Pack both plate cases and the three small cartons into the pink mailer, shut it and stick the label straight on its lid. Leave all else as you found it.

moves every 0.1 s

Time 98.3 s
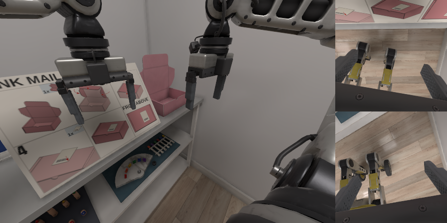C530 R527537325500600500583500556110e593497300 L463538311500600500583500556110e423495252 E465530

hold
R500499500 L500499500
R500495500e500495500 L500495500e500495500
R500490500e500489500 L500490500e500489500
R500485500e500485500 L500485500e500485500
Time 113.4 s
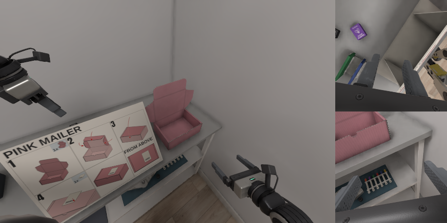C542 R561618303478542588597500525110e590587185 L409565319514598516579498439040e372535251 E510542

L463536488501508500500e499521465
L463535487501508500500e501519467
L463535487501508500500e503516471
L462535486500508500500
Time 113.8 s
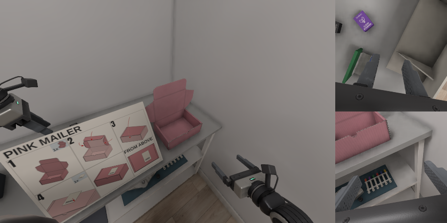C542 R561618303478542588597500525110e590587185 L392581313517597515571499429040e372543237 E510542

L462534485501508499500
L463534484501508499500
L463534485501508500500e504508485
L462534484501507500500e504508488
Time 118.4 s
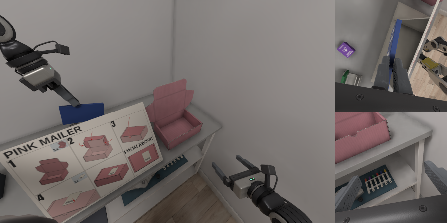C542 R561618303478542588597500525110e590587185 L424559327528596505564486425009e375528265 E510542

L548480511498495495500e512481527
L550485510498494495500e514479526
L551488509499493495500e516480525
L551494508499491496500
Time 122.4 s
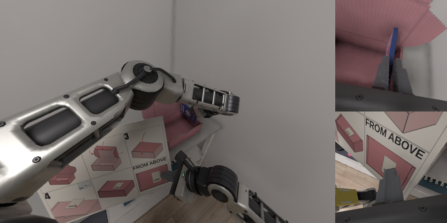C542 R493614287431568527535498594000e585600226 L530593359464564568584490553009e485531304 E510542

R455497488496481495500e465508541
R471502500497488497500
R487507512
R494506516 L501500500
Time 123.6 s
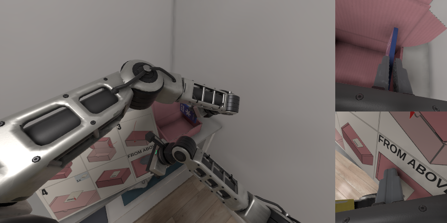C542 R474615301431571515521500598000e566600250 L531593359464564568584490553009e485531304 E510542

R492502511
R495502507
hold
hold
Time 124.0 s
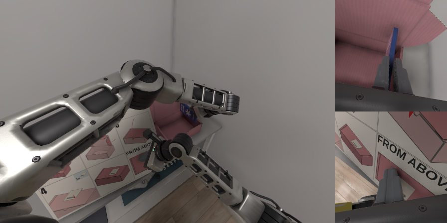C542 R472615303431571515521500598000e563599252 L531593359464564568584490553009e485531304 E510542

R495501502
R490501504
R489501504
R491501503
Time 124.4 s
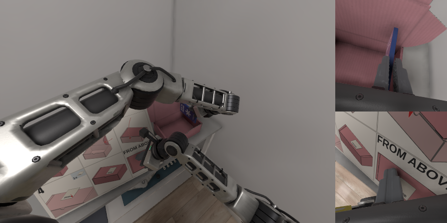C542 R468615305431571515521500598000e560599254 L531593359464564568584490553009e485531304 E510542

R494501502
R500500500
R511496493
R522491487500502500500
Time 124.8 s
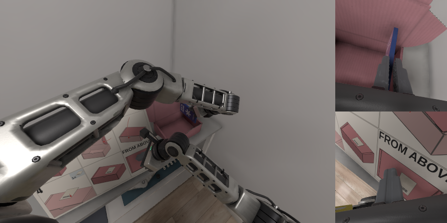C542 R471614303431571515522500598000e561599253 L531593359465564568584490553009e485531304 E510542

R536493489501506501500
R547499496502510503500
R552501499502512503500e539502464
R553502500501513503500e537499462 L500503500
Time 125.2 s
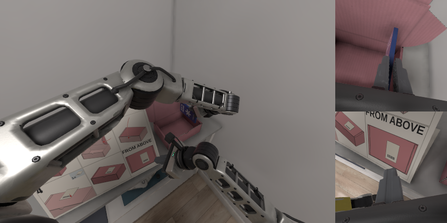C542 R491613301432568528537499593000e576601241 L530593359465564568584490553009e485531304 E510542

R552502500502513503500e537494462 L500516500e502517498
R552502500502512502500e536490463 L501530500500499501500e504532496
R553502500501512502500 L501536500500500502500e504538493
R553502499502513503500 L500534500500500502500e505534490
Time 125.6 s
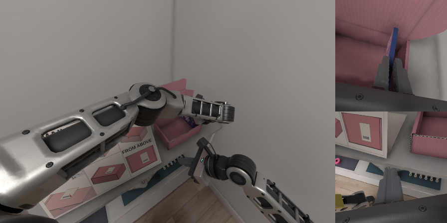C542 R515614300436564543554499584000e592596224 L531606359463564567584492554009e487542302 E510542

R552502499502513503500 L500529499e506526490
R553502500502513503500 L500523499e505520491
R553502500502513503500 L501517500e503516493
R553502499502513502500 L500511500e502511495
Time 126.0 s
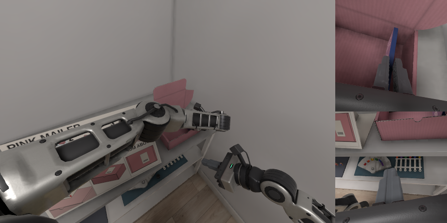C542 R539615300443560557570499571000e606585208 L531615359462564567584492554009e489552298 E510542

R553502499502513502500 L500506500
R550502500502512503500
R530502500501507502500
R510501500
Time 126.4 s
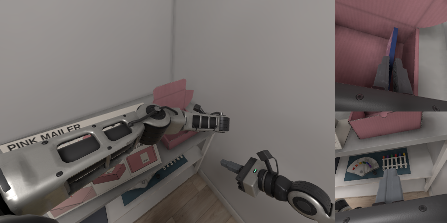C542 R556615299450557565579500561000e614572200 L531617359462564567584492554009e489554298 E510542

hold
hold
hold
hold
L500500500500500500518
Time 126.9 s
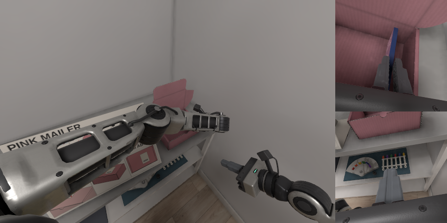C542 R556615299450557565579500561000e614571200 L531616359462564567584492554009e489554298 E510542

hold
hold
L500500500
L500504500496501499500
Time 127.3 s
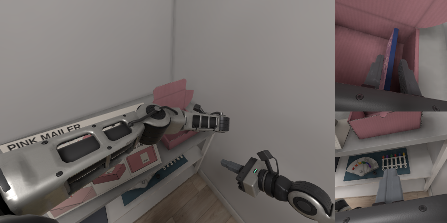C542 R556615299450557565579500561000e614572200 L531617359463564567584492554027e489554298 E510542

L500510501488501497500
L500515502483501492497
L500516501482502487500
L498514500485502483493
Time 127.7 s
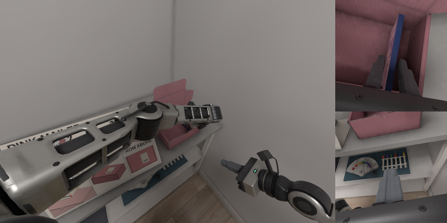C542 R556615299450557565579500561000e614572200 L531623359475583550584493554020e485554301 E510542

L495511499488502480500
L494508498489503479500
L496505499490504481500e458501515
L495502498492503487500
